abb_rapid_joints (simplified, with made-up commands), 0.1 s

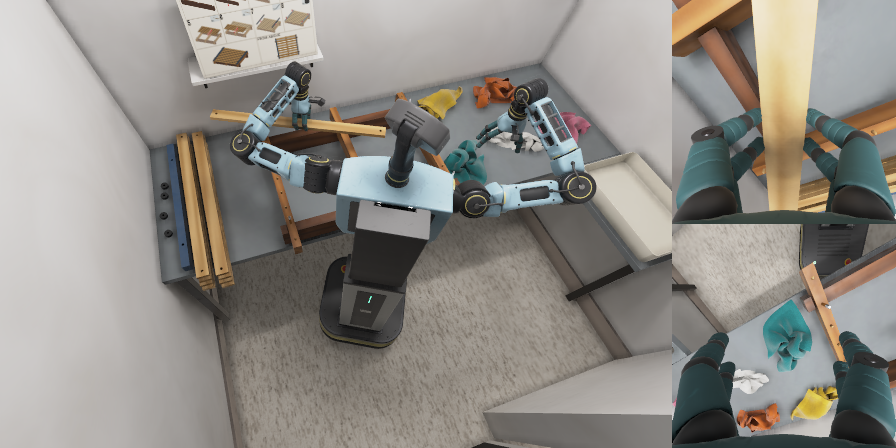R joints 144 80 -116 117 -70 110 128, 363 -348 315, 0 0 -100, 0 100 0, 112, tips 19 -66 131, 19 66 131, -19 66 131, -19 -66 131. L joints 53 73 -36 110 87 -112 34, 418 372 217, -1 0 -100, -100 -4 1, 38, tips 19 27 130, 19 -27 131, -19 -27 131, -19 27 131. Torso joints 682. Base. Camera -550 84 1245, 47 7 -88, 17 -98 2
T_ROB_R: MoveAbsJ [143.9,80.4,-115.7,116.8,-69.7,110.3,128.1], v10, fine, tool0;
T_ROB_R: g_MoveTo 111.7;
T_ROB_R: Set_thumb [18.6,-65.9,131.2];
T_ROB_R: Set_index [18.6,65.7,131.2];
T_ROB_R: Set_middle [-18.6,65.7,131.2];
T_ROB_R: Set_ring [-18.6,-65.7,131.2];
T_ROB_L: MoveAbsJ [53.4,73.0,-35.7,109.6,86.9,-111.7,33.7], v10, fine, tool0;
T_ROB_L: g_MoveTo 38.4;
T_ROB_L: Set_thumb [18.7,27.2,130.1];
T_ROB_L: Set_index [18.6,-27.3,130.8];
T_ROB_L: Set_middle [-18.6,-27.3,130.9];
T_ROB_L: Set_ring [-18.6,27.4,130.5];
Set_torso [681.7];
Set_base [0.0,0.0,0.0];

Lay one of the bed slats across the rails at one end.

T_ROB_R: MoveAbsJ [144.0,80.5,-115.7,116.8,-69.6,110.5,128.1], v10, fine, tool0;
T_ROB_L: MoveAbsJ [67.5,58.0,-47.7,99.4,81.1,-114.7,46.3], v600, fine, tool0;
T_ROB_L: g_MoveTo 23.0;
T_ROB_L: Set_thumb [18.7,6.2,123.1];
T_ROB_L: Set_index [18.6,5.7,116.8];
T_ROB_L: Set_middle [-18.6,6.3,116.4];
T_ROB_L: Set_ring [-18.6,-5.1,117.6];
Set_base [0.0,-0.1,0.0];
